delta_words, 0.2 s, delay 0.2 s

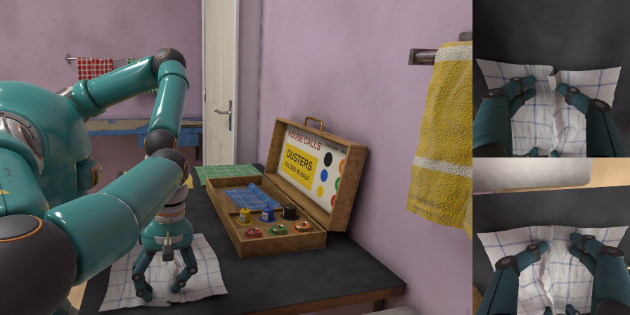R -122 396 534, -3 100 0, -97 -3 -25, 32, tips 0 -13 144, 12 36 147, -12 36 147. L -171 395 715, -2 100 -1, 97 2 24, 34, tips 0 19 145, 12 -32 147, -12 -32 147. Base. Camera 413, 0 25 97, 100 -2 0

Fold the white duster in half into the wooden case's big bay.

R left 1 down 2 tipright 1 close 2t500500500i500495500m500496500 L down 2 tipright 1 open 1t500500500i500500500m500500500
